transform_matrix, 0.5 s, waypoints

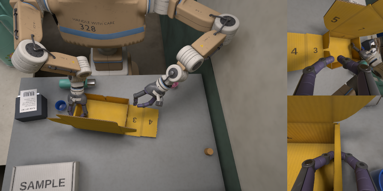R 460 -152 26, 71 -12 -70, -22 -97 -6, 2, tips 0 -8 144, 0 11 145. L 451 147 191, 25 -60 -76, -20 -80 57, 6, tips 0 13 145, 0 -9 145. Base. Camera 690 76 960, -34 12 -93, 8 99 10
right matrix: 0.671 -0.223 0.707 0.460 -0.194 -0.973 -0.123 -0.152 0.716 -0.055 -0.696 0.026; gripper: 0.002; thumb: 0.000 -0.008 0.144; index: 0.000 0.011 0.145
left matrix: 0.946 -0.200 0.255 0.451 -0.006 -0.797 -0.604 0.147 0.324 0.569 -0.756 0.191; gripper: 0.006; thumb: 0.000 0.013 0.145; index: 0.000 -0.009 0.145
base: 0.000 0.000 0.000

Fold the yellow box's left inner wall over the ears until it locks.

right matrix: 0.657 -0.218 0.722 0.460 -0.191 -0.974 -0.121 -0.153 0.729 -0.059 -0.682 0.024; gripper: 0.000; thumb: 0.000 0.020 0.126; index: 0.000 -0.030 0.116
left matrix: 0.954 0.150 0.261 0.504 0.262 -0.839 -0.478 0.234 0.147 0.524 -0.839 0.108; gripper: 0.016; thumb: 0.000 0.016 0.146; index: 0.000 -0.016 0.147
